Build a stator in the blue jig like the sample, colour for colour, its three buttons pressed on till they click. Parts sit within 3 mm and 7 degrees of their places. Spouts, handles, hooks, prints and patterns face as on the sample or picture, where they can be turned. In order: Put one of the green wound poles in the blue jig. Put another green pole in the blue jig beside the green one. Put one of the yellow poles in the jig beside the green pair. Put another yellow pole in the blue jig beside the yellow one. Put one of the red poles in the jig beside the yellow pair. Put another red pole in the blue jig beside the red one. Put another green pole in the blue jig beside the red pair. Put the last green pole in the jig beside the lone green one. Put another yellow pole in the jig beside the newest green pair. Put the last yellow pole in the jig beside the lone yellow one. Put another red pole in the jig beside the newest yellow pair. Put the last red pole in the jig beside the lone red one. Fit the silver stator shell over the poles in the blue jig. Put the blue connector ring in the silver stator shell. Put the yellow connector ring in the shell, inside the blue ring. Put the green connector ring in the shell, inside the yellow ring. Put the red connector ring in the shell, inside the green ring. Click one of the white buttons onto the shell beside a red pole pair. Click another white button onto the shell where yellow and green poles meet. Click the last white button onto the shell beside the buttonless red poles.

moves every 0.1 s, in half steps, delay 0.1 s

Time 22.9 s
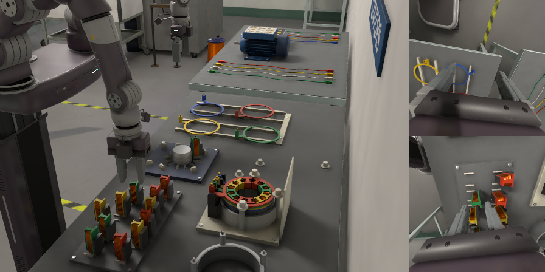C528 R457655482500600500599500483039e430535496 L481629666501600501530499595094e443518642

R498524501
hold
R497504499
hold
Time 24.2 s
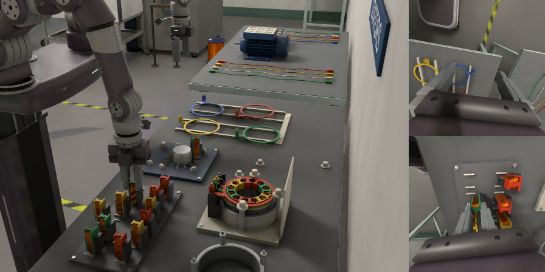C528 R457659483500600500599500484022e432538495 L481629666501600501530499595094e443518642

R511396517500498500500
R535408547500496500500
R557442577500496500500
R573472595502494499500
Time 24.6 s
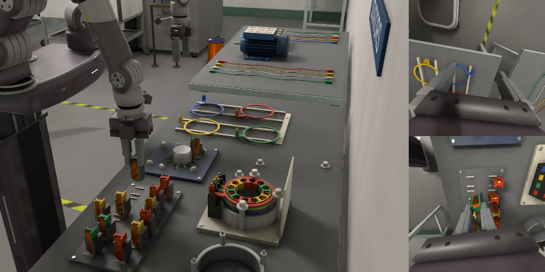C528 R460641487500600499599500485022e426525502 L480629666501600501530499595094e443518642

R579488601502494499500
R579496604502494499500
R577496605502494499500
R576496603502492499500
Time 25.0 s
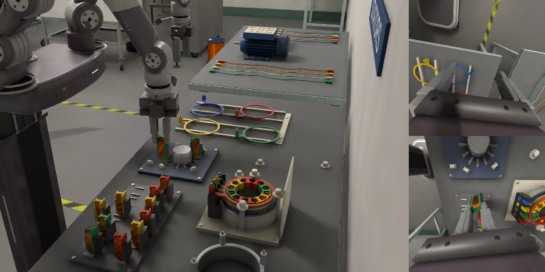C528 R476638507500600499599500489022e432527515 L481629666500600501530499595094e443518642

R575496602501492497500
R572498597501494497500
R564502585
R542508558503498498500
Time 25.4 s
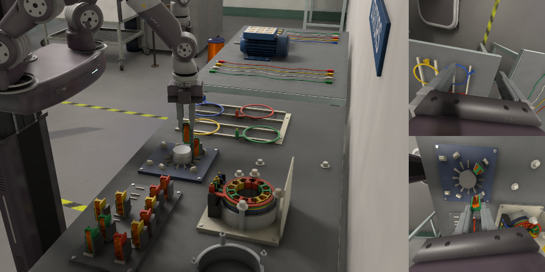C528 R492637529500600499600500494022e439535528 L481629666501600501530499595094e443518642

R523512533
R508508512501498497500
hold
R497498499
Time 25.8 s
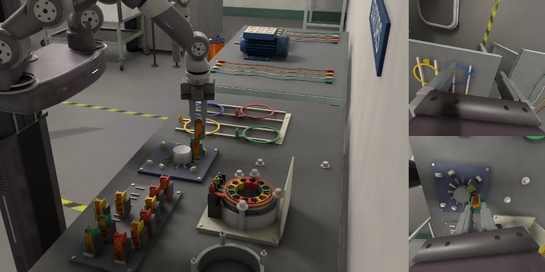C528 R499640537500600500600500495022e443541532 L481629666501600501530499595094e443518642

hold
R497500499
R497512499
R493530500501500502500
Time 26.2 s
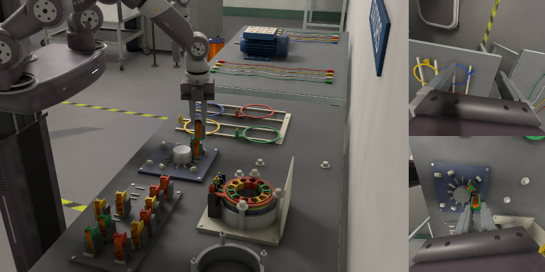C528 R499640537501600500600499496022e443541532 L481629666501600501530499595094e443518642

R491550501
R491560501
R490560499
R490550499
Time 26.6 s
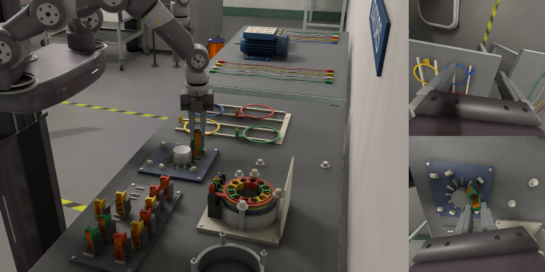C528 R498650538500600500600500496022e446547533 L481629666501600501530499595094e443518642

R491534501
R493520500502500499500
R497508499
hold
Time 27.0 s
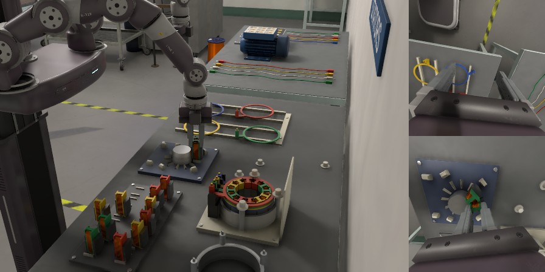C528 R497659538500600500600500496022e447552533 L481629666501600501530499595094e443518642

R497500499
hold
R497502499500500500517
hold
hold
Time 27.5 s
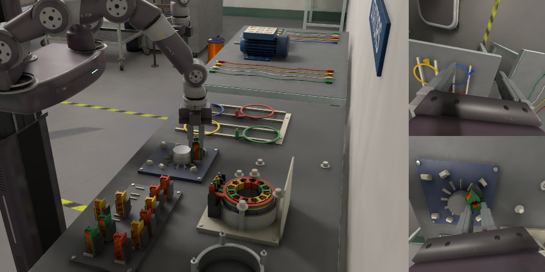C528 R497659538500600500600500496022e448553533 L481629666501600501530499595094e443518642

hold
R496494498
R497478495
R495462489
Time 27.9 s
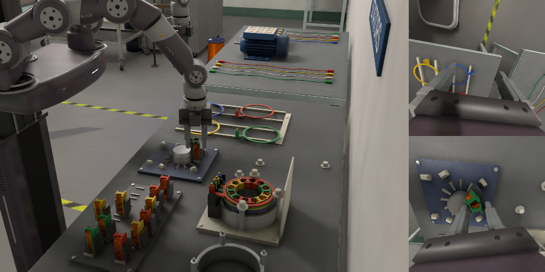C528 R497659538500600501600500496039e448553533 L481629666501600501530499595094e443518642

R483458456500504500500
R469464418500508500500
R458478391500510500500
R453492383500510500500
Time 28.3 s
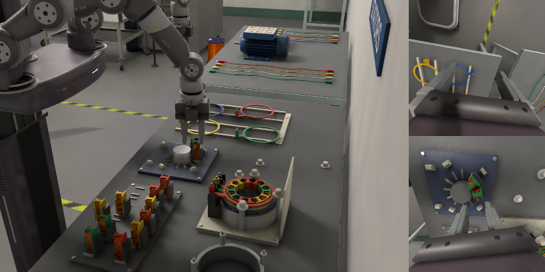C528 R494652529500600501600500493039e445545527 L481629666501600501530499595094e443518642

R453500378500510500500
R453502378498510501500
R451502379498510501500
R452502381498510501500
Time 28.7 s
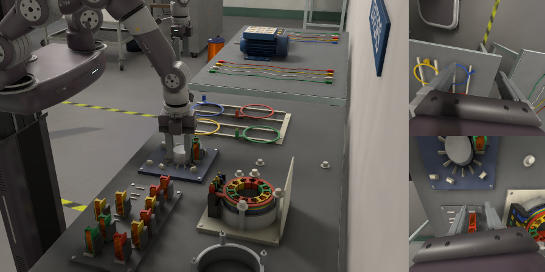C528 R484651505501600501599499486039e441540513 L481629666501600501530499595094e443518642

R453502378498510501500
R454502380498510501500
R456502388498508501500
R462506403498508501500
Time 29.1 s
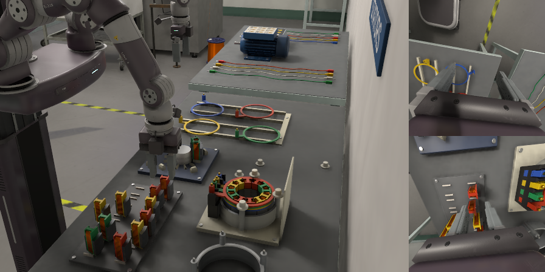C528 R475652480500600501598500479039e435540497 L481629666501600501530499595094e443518642

R473510432
R484512460
R491508482497502499500
hold
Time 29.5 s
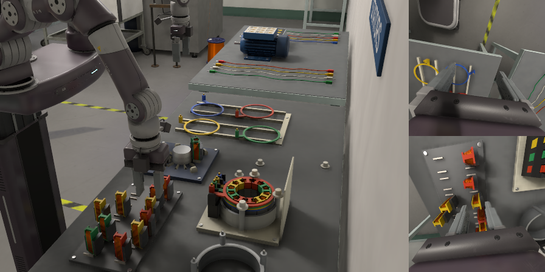C528 R469653465500600501597500476039e432543488 L481629666501600501530499595094e443518642

hold
R498498501500500500500
R498500501
R498512501500498500500
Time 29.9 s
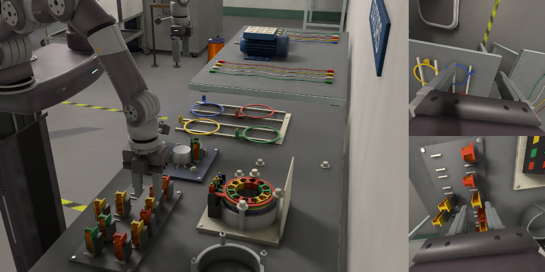C528 R469654465500600500597500475039e432543488 L481629666501600501530499595094e443518642

R497524499500496500500
R497528499
R497524499500498500500
R498514501
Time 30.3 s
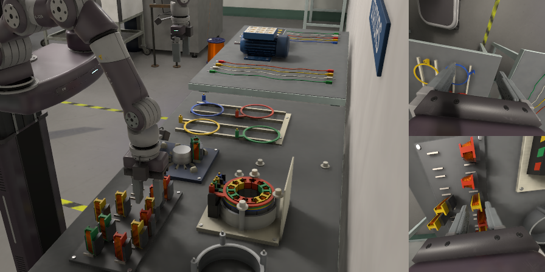C528 R469659465500600500597500477039e433546487 L481629666501600501530499595094e443518642

hold
hold
hold
R497498499502498499475
hold
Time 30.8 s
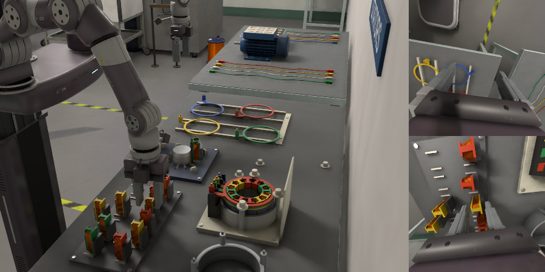C528 R469660465500600500597500477039e434547487 L481629666501600501530499595094e443518642

R497498499500500500500
hold
R497488499
R499468498
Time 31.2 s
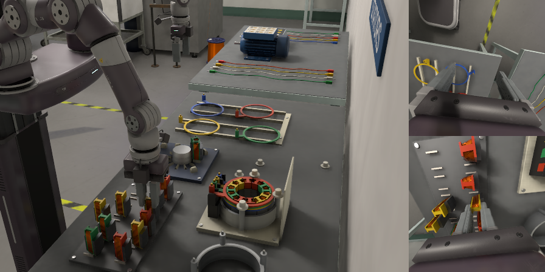C528 R469660465500600500597500478022e434547487 L481629666501600501530499595094e443518642

R502434503500502500490
R504398514
R514396541500506500500
R529426579500512500500
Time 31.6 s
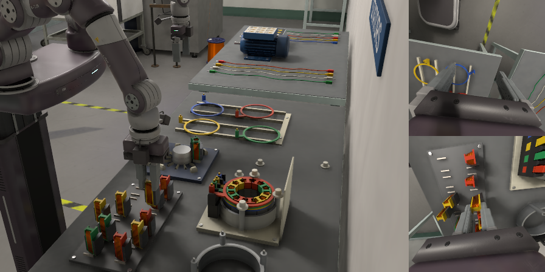C528 R470645467500600500597500477022e431539490 L481629666501600501530499595094e443518642

R542462609500516500500
R547484622502518499500
R547494624502518499500
R545496626502518499500
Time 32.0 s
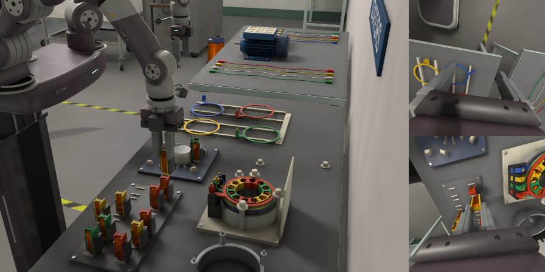C528 R479638489500600500594500465022e432532503 L481629666501600501530499595094e443518642

R545496626502518499500
R548496626502518499500
R546496620502518499500
R543500611502516499500
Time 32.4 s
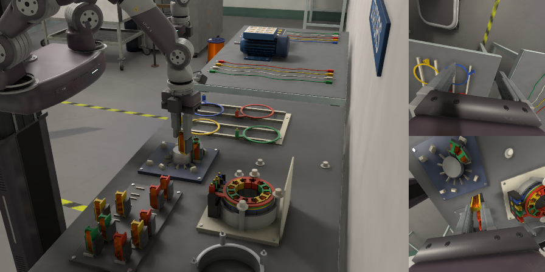C528 R489638515500600499589500454022e437533518 L481629666501600501530499595094e443518642

R532506586502512499500
R520512556502508499500
R508510528
hold
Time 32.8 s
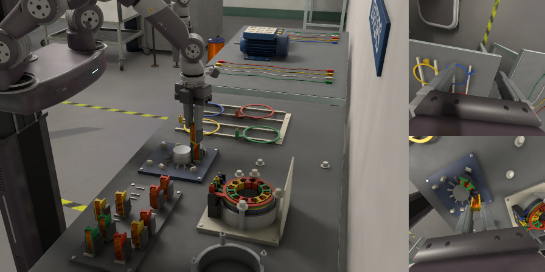C528 R495640530500600500585500447022e441538528 L481629666501600501530499595094e443518642

R498498501
hold
hold
R497514499
R496532500501502497500
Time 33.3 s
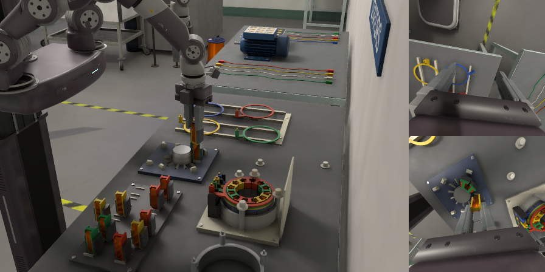C528 R496640531500600500585500447022e442539529 L481629666501600501530499595094e443518642

R492550503
R491560504
R491560504500500500500
R492550503
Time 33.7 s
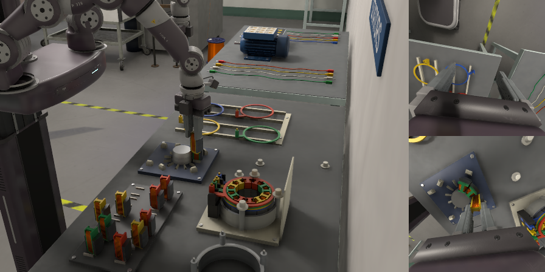C528 R495650532501600500584499446022e444545529 L481629666501600501530499595094e443518642

R494536502
R496522500
R496508500
hold
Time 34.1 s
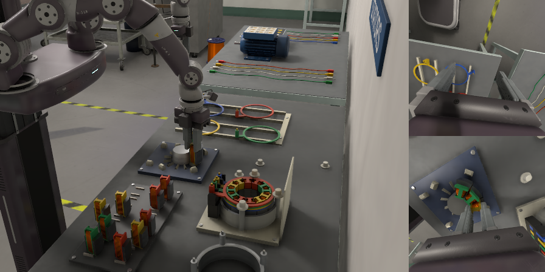C528 R494659532501600500584499446022e446551530 L481629666501600501530499595094e443518642

hold
hold
R497500499500500500517
hold
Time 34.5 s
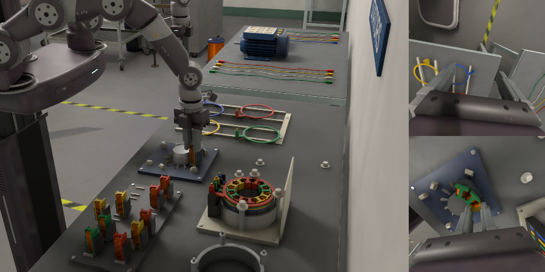C528 R494659533501600500584499446022e446551530 L481629666501600501530499595094e443518642

hold
hold
R496496498
R496480498
R494464490
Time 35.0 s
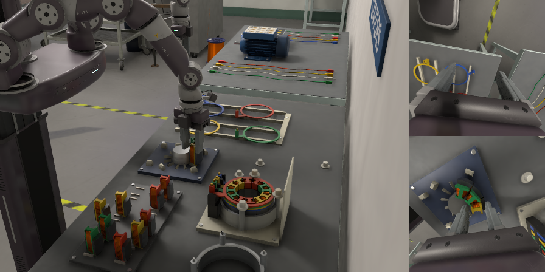C528 R494659532501600500584499446039e446551530 L481629666501600501530499595094e443518642

R473458462502494499500
R448464431500490500500
R434476409500486500500
R428492399500484500500
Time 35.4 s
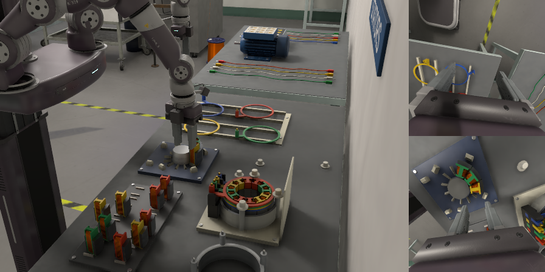C528 R487651523502600500587499450039e442542525 L481629666500600501530499595094e443518642

R424500397498484501500
R424502397498484501500
R424500397498484501500
R424502397498484501500
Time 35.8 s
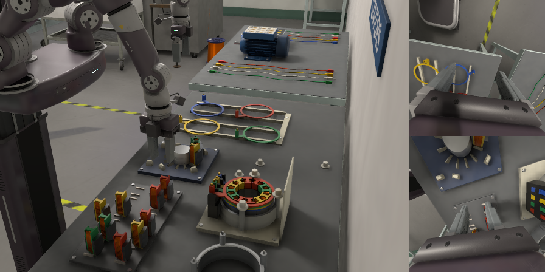C528 R472651502502600501592498461039e436536512 L481629666501600501530499595094e443518642

R424502397499484503500
R425502398499484503500
R429504405498486501500
R440506418498488501500
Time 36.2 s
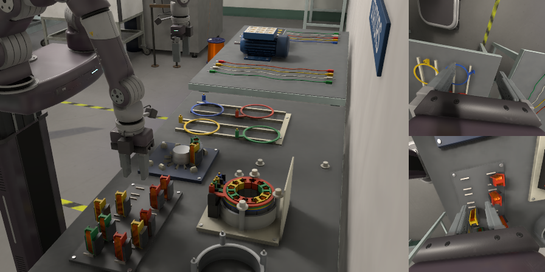C528 R457652481501600501596499471039e429534498 L481629666501600501530499595094e443518642

R457508444498490501500
R474512467
hold
R495504496
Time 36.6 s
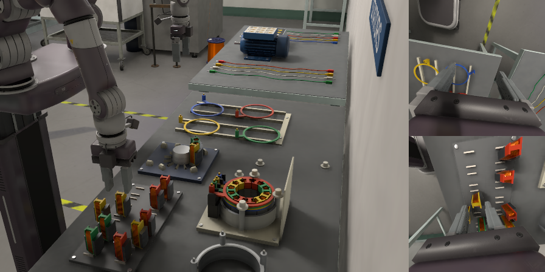C528 R450654471501600501597499476039e424535489 L481629666501600501530499595094e443518642

hold
R497498499
R497500499
R497510499498498501500
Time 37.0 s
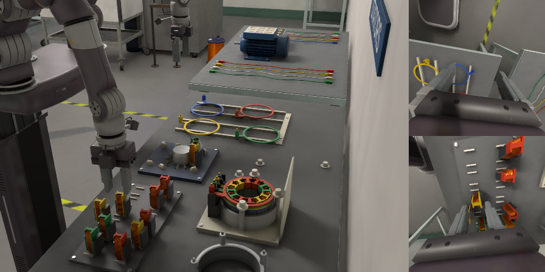C528 R450654471501600500597499477039e424535489 L481629666501600501530499595094e443518642

R500522500
R500528500
R498524501
R497514499500498500500
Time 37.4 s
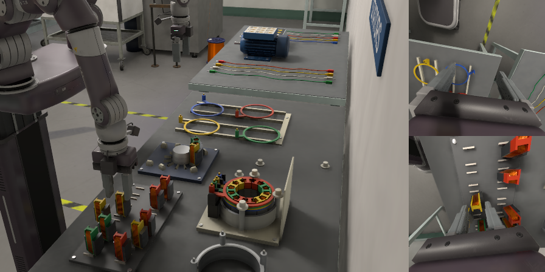C528 R450659471500600500597500477039e426538488 L481629666501600501530499595094e443518642

hold
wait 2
R498498501500500500475
hold
hold
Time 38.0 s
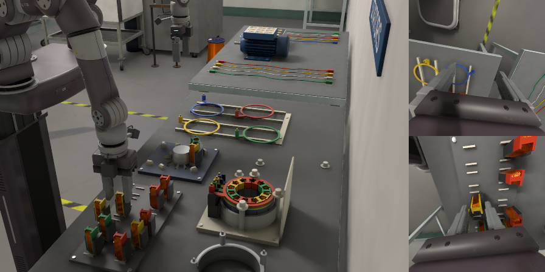C528 R450660471500600500598500478039e426540488 L481629666501600501530499595094e443518642

hold
hold
hold
R499488498
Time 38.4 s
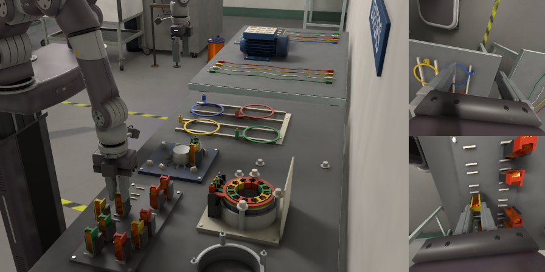C528 R450660471500600500598500478022e426540488 L481629666501600501530499595094e443518642

R499468498
R501436502499502498500
R505402511500506500500
R520398535500514500500
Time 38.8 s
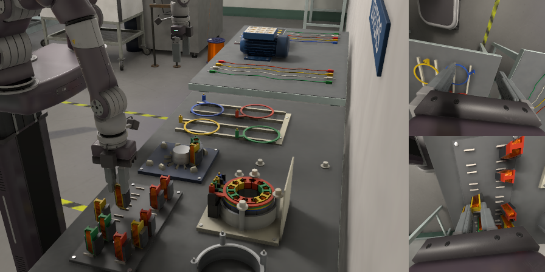C528 R450651471501600499597499477022e424535489 L481629666500600501530499595094e443518642

R543426567500528500500
R564460592500540500500
R575482602502546499500
R575494606502548499500
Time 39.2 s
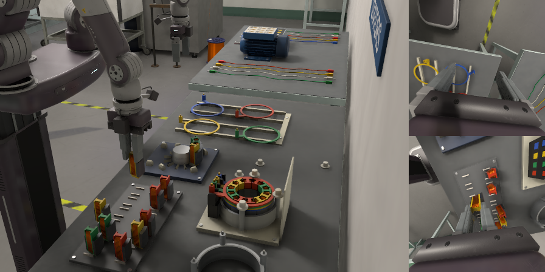C528 R460638485500600498590499457022e422525501 L481629666501600501530499595094e443518642

R572498608502548499500
R572496608502548499500
R572496608503548498500
R569498603502546499500
